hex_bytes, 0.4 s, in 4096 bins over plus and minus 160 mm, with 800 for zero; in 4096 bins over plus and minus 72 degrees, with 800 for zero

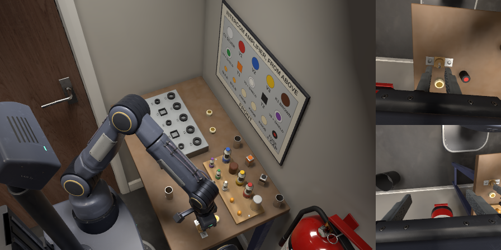R 89 1003 213, 0 100 1, -41 0 91, 110. L 46 1158 458, 0 100 1, -41 -1 91, 25. Camera 1224, 0 80 60, 100 0 0

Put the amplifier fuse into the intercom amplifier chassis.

8008008008008008000007FE7FD80F80580A7FEC58
